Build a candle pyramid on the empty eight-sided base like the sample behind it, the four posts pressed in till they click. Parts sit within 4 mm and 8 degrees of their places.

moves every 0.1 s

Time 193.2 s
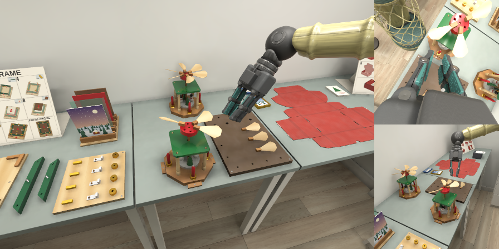C541 R542591367450583474455501589024e647514294

R553536507501512499500
R550541506501511499500e527523479
R544545506500510499500e523525485
R536550505500508499500e518524491
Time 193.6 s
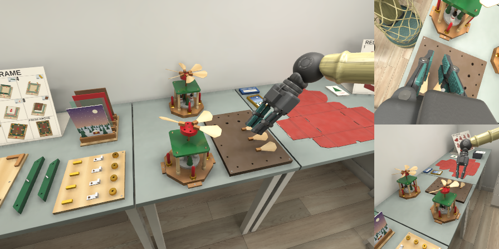C541 R563608369447583483471500596024e659524285

R526547504500506499500e512520497
R514537502e506515502
R505525501501502499500
R501515500
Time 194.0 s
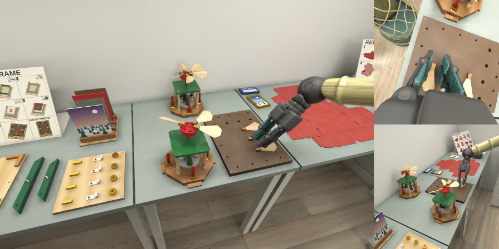C541 R571625370446583486476501597024e662531285

R500507500
hold
R499501500
hold
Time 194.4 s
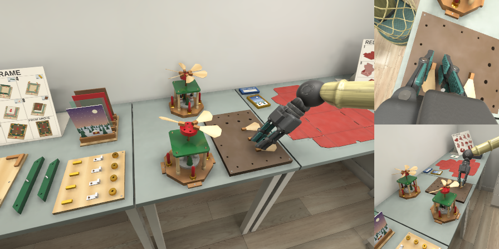C541 R571627370447584487477500597024e662532285

hold
hold
hold
R499506499499500500500
R499512499499500499500
